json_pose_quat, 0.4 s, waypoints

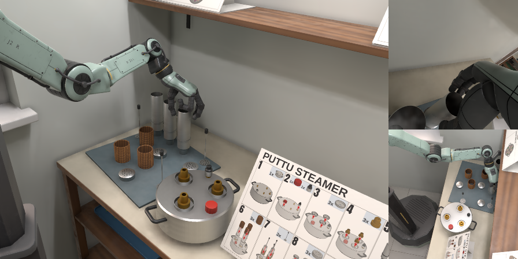R 410 -624 187, 0 0 -100, -53 -85 0, 62, tips 19 16 148, 31 96 150, 8 97 150, -13 49 80. Base. Camera -641 -213 752, 80 -35 -49, -38 -92 3
{"arm": {"position": [0.410, -0.624, 0.187], "rotation": [0.001, -0.961, 0.277, 0.002], "gripper": 0.062, "thumb": [0.019, 0.016, 0.148], "index": [0.031, 0.096, 0.150], "middle": [0.008, 0.097, 0.150], "ring": [-0.013, 0.049, 0.080]}, "base": [0.000, 0.000, 0.000]}

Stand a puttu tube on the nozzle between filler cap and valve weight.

{"arm": {"position": [0.411, -0.624, 0.187], "rotation": [0.001, -0.961, 0.276, 0.002], "gripper": 0.048, "thumb": [0.019, 0.024, 0.149], "index": [0.031, 0.088, 0.150], "middle": [0.008, 0.088, 0.150], "ring": [-0.013, 0.048, 0.079]}, "base": [0.000, 0.000, -0.001]}
